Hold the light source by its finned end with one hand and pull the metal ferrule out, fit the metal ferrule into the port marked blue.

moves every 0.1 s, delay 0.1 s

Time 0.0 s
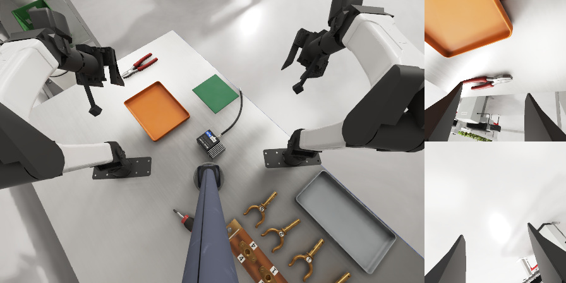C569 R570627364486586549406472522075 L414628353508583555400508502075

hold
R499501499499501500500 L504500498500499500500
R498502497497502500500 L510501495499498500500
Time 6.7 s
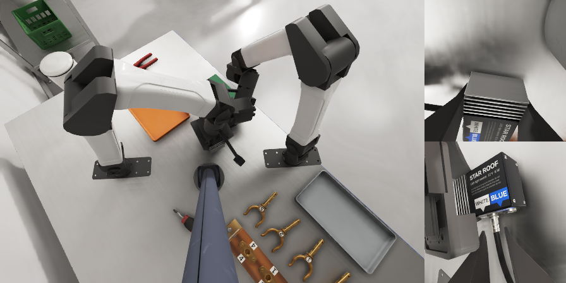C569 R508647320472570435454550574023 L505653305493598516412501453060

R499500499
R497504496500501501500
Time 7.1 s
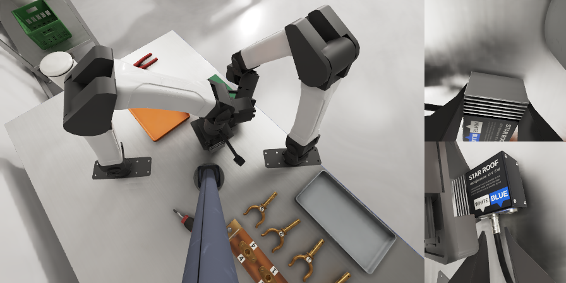C569 R508649318471570435454550574023 L505653305493598516412501453060

R496507493
hold
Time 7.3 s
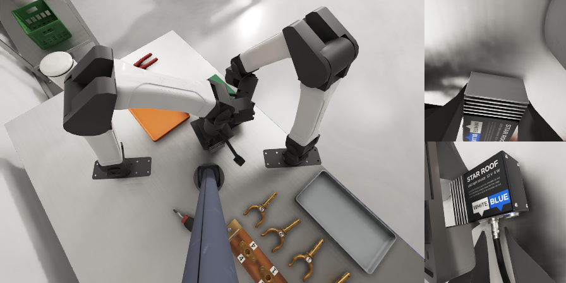C569 R507650317471570435454550574023 L505653305493598516412501453060

hold
hold
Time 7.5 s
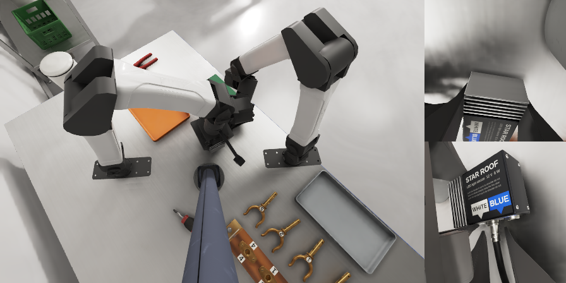C569 R507651317471570435454550574023 L505653305493598516412501453060

R499500499500501501477
hold
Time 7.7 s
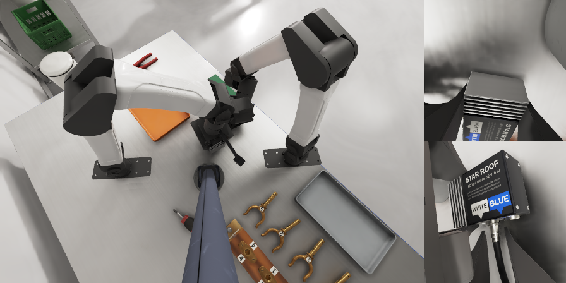C569 R507651316471570435454549574012 L505653305493598516412501453060

hold
hold
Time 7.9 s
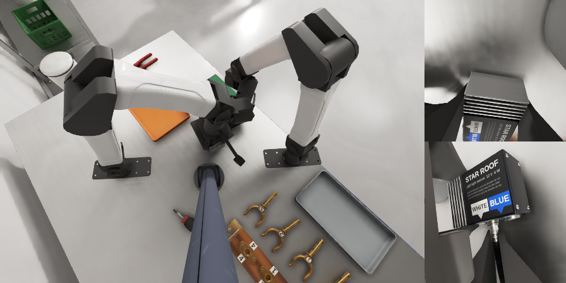C569 R507651317471571435455549574009 L504653305492598516412501453060

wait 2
R504502501501499498500 L487507498499501506500
R509505502502498496500 L479506494497501510500
R513507503502497495500 L474506492496501512500
R517508503502497494500 L470505491496501514500
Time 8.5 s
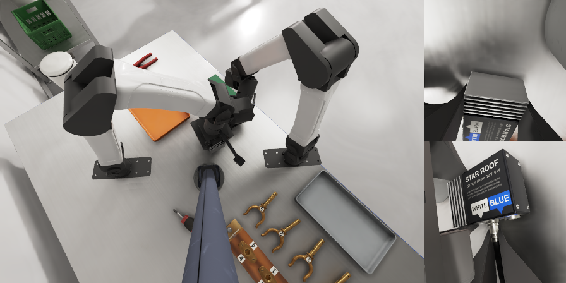C569 R508651317471571436454549574009 L504653304492598515411500454060

R518507505501498495500 L471506492496501513500
R518505507501499497500 L475506494497500511500
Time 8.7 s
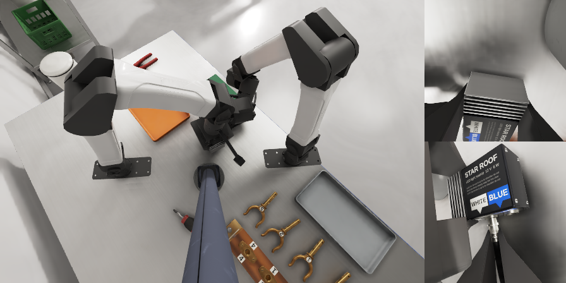C569 R510651318472571435455550574009 L504653304492598515411500454060

R517503507501499499500 L483507497498501508500
R513501508500499501500 L491507500500501505500
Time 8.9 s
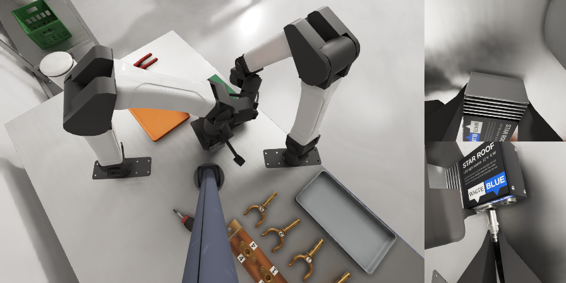C569 R513652320471571436455549574009 L504653305492598516412500453060

R506500512499500501500 L495507501500501503500
R498499516499500501500 L497507502501501502500
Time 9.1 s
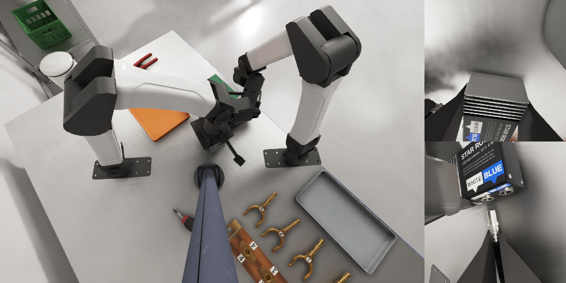C569 R514651321470570435454549574009 L505653305492598516412501453060

R492499515 L496507502
R489499510500500499500 L496507502
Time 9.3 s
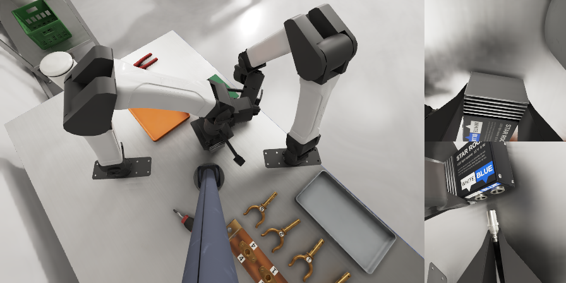C569 R512651325470570435454549574009 L505653305493598516412501453060

R489499504
R489499499500500500500
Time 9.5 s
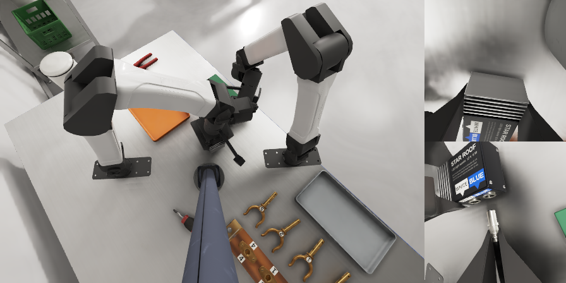C569 R510651326470570435455549574009 L505653305492598516412501453060

R492499497
R494500498
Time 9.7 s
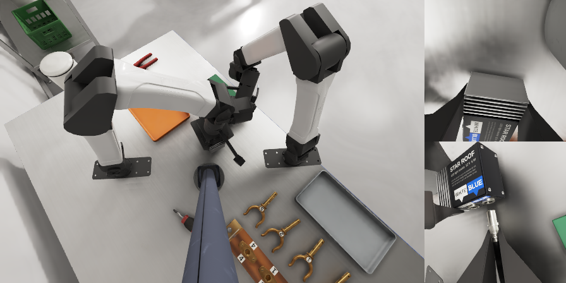C569 R509651325470570435454549574009 L505653305492598516412501453060

hold
hold
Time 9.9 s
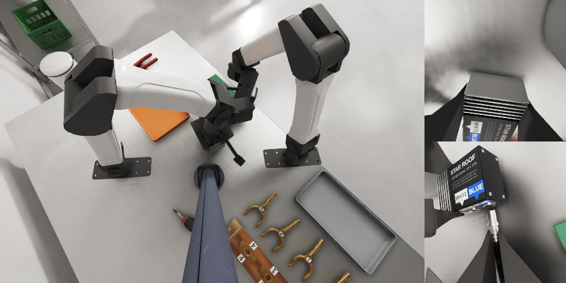C569 R509651325470570435454549574009 L505653305492598516412501453060

hold
R498500499
R497500498
R497500497500501500500
